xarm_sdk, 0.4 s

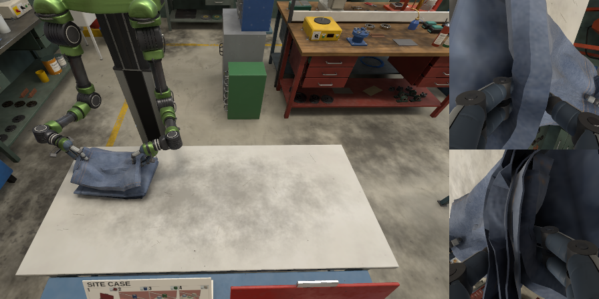R 533 -102 161, 21 67 -71, -22 -67 -71, 11, tips 0 -20 145, 12 8 146, -12 7 146. L 532 180 161, 26 -66 -71, 26 -66 71, 4, tips 0 16 146, 12 -5 147, -12 -5 147. Base. Camera 1207 673 1114, -64 -4 -76, -7 100 1
right.set_servo_cartesian([532.8, -101.6, 160.9, -135.0, 0.2, -17.8])
right.set_gripper_position(72)
right.move_thumb(0.0, -20.4, 145.4)
right.move_index(11.5, 7.5, 146.3)
right.move_middle(-11.5, 7.5, 146.0)
left.set_servo_cartesian([532.2, 180.1, 161.2, 135.1, 0.1, 21.9])
left.set_gripper_position(29)
left.move_thumb(0.0, 16.5, 145.5)
left.move_index(11.5, -4.9, 147.2)
left.move_middle(-11.5, -4.9, 147.1)
base.move(0.0, 0.0, 0.0)

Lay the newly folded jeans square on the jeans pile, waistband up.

right.set_servo_cartesian([533.6, -104.5, 133.6, -134.9, 0.3, -17.8])
right.set_gripper_position(0)
right.move_thumb(0.0, 4.5, 133.8)
right.move_index(11.5, -10.6, 137.6)
right.move_middle(-11.5, -9.5, 138.1)
left.set_servo_cartesian([533.1, 181.5, 134.5, 135.1, 0.1, 21.9])
left.set_gripper_position(0)
left.move_thumb(0.0, -8.8, 133.3)
left.move_index(11.5, 14.8, 136.6)
left.move_middle(-11.5, 14.4, 137.3)
